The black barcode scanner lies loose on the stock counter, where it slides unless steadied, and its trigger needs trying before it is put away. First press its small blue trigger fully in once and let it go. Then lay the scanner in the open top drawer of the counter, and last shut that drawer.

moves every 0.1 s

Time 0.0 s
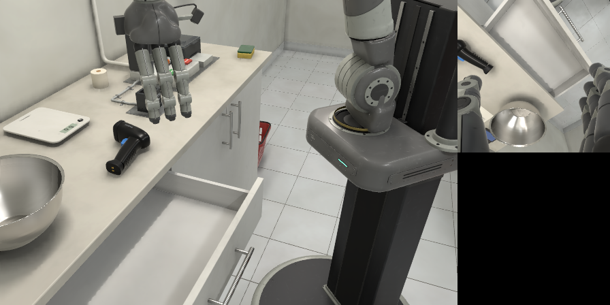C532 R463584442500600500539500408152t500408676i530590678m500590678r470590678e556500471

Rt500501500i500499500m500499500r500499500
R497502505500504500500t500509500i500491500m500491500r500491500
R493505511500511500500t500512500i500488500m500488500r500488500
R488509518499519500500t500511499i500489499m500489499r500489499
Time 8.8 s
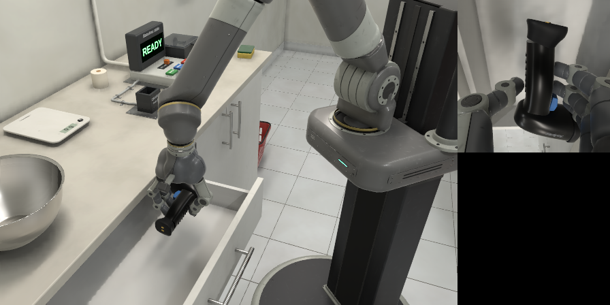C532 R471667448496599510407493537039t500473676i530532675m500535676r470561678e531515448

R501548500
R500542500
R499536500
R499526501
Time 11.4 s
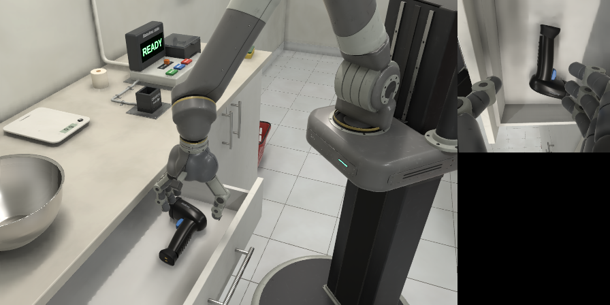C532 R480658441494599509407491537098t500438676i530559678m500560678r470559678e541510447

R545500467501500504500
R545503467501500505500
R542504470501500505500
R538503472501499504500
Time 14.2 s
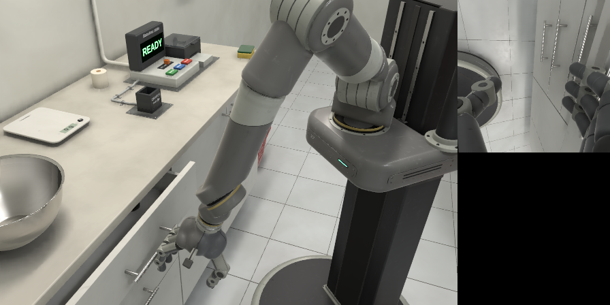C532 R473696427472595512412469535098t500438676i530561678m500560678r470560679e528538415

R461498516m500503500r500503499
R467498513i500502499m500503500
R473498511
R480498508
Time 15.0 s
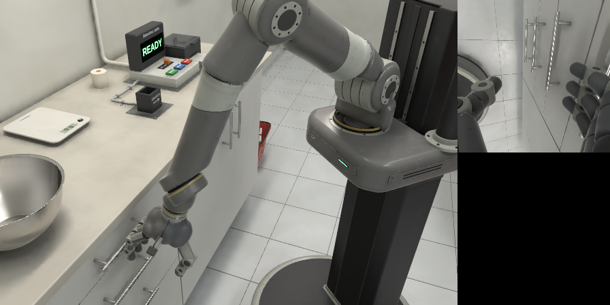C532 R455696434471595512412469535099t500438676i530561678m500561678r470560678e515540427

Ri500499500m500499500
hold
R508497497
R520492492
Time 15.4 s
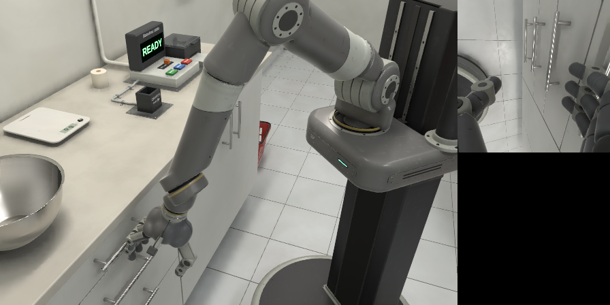C532 R456695434471595512412469535098t500438676i530560678m500560678r470560678e517539426

R530488488
R534486487
R530488488
R524490491
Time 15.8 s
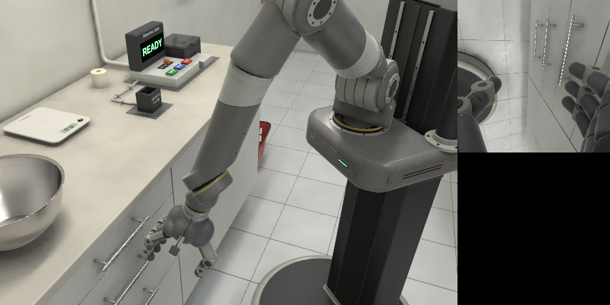C532 R469690429471595511412469535098t500438676i530560678m500560678r470560678e528533421

R515494494
hold
hold
hold
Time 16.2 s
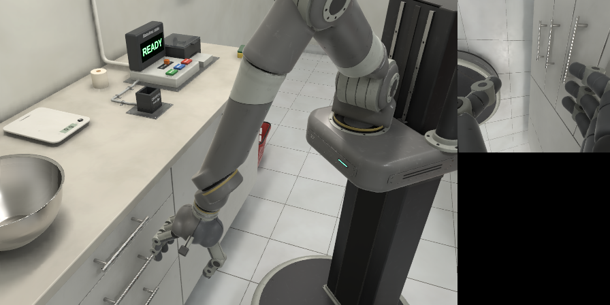C532 R473688427471595512412469535098t500438676i530560678m500560678r470560678e532531420

hold
hold
hold
hold
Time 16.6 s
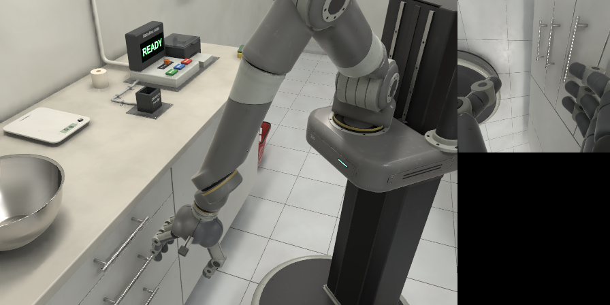C532 R473688427471595512412469535098t500438676i530560678m500560678r470560678e531531420

hold
hold
hold
hold
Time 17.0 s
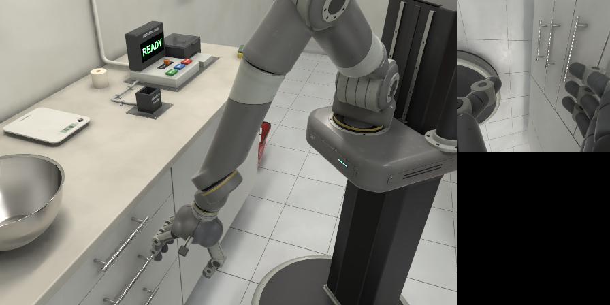C532 R473688427471595512412469535098t500438676i530560678m500560678r470560678e531531420

done
